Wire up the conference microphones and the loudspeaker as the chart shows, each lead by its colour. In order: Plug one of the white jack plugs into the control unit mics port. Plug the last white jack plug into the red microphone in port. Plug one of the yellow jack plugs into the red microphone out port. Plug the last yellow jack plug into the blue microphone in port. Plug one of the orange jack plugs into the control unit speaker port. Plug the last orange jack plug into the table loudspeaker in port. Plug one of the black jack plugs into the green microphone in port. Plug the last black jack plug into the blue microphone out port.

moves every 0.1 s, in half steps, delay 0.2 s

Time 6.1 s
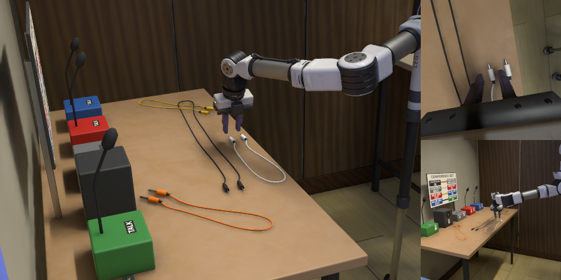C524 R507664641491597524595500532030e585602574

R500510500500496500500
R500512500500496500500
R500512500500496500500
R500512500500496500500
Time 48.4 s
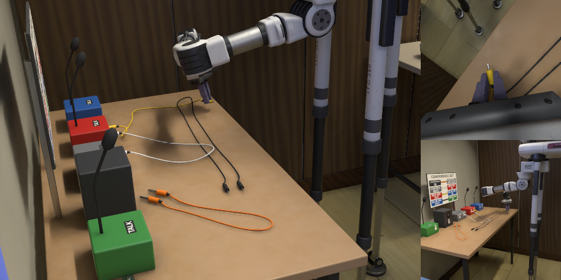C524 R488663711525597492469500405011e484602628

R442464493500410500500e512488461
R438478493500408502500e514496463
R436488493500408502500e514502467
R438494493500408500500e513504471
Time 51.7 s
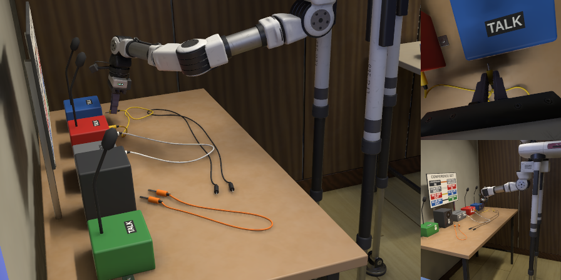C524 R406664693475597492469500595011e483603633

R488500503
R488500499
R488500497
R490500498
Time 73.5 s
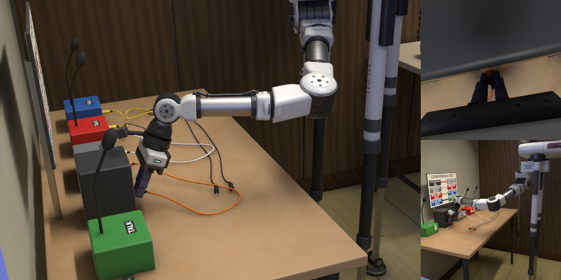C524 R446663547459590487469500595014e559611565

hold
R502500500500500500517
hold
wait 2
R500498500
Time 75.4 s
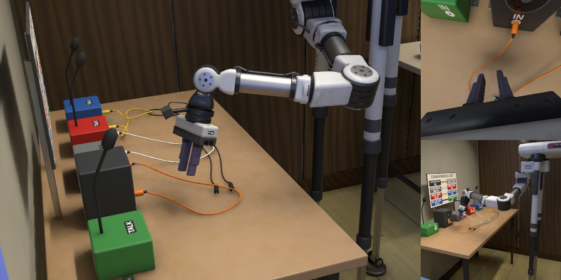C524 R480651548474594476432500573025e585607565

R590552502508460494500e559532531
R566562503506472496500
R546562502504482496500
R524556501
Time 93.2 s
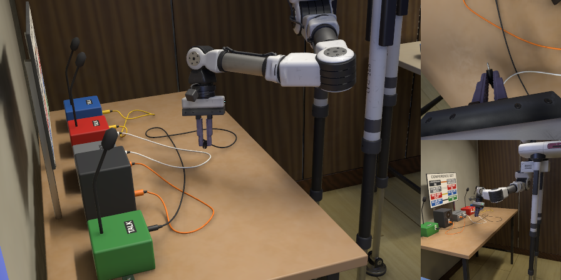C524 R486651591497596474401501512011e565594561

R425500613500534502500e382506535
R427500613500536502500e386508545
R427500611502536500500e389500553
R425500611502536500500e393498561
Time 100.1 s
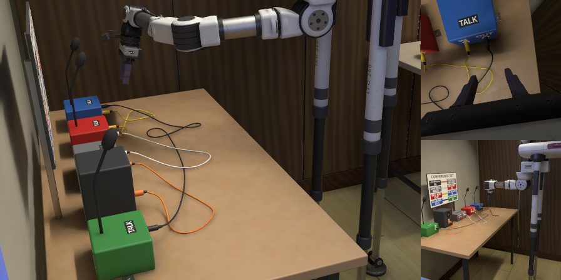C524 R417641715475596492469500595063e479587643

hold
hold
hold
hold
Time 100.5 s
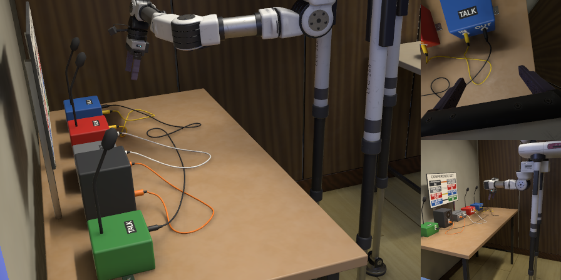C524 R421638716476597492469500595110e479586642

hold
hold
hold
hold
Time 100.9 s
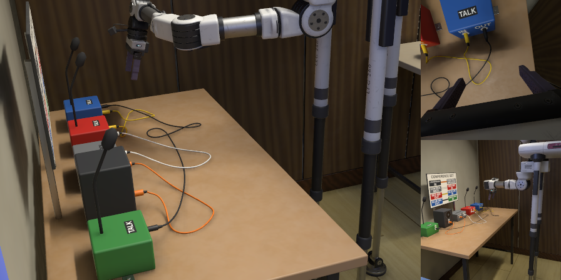C524 R421638716476597492469500595110e479586642

hold
hold
hold
hold
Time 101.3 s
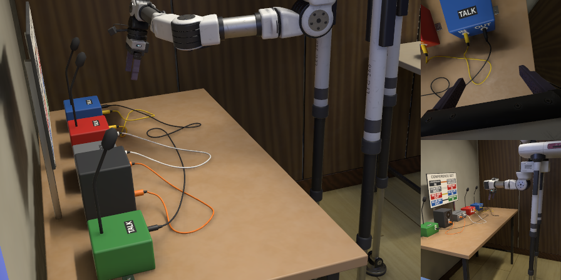C524 R421638716476597492469500595110e479586642

done
